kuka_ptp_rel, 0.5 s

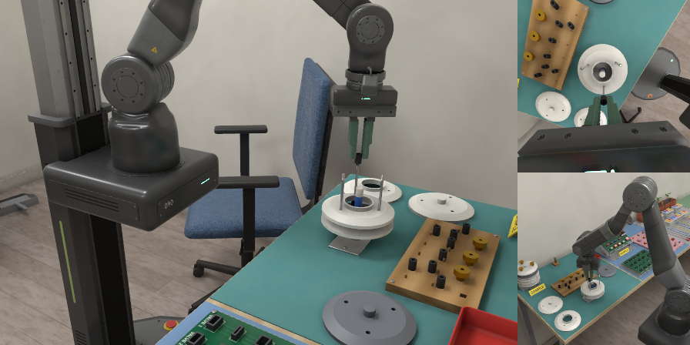R joints -19 34 95 0 51 83, 506 87 163, 0 0 -100, -89 -45 0, 12. Torso joints 509. Base. Camera 745 -754 480, -44 81 -39, 88 47 0

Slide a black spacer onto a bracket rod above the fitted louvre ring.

PTP_REL {A1 0.02, A2 7.01, A3 2.18, A4 -0.04, A5 -9.20, A6 0.04}
GRIP(8.7)
